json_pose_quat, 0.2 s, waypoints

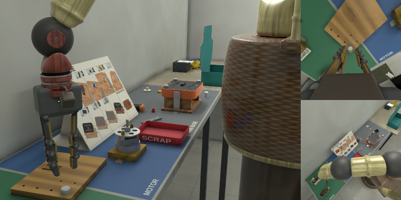R 399 554 92, 0 0 -100, -46 -89 0, 31. Base. Camera -88 995 414, 49 -83 -27, -86 -51 0
{"arm": {"position": [0.399, 0.554, 0.092], "rotation": [0.001, 0.972, -0.236, -0.001], "gripper": 0.031}, "base": [0.000, 0.000, 0.000]}

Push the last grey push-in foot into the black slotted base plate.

{"arm": {"position": [0.396, 0.560, 0.073], "rotation": [-0.003, 0.972, -0.236, -0.001]}}
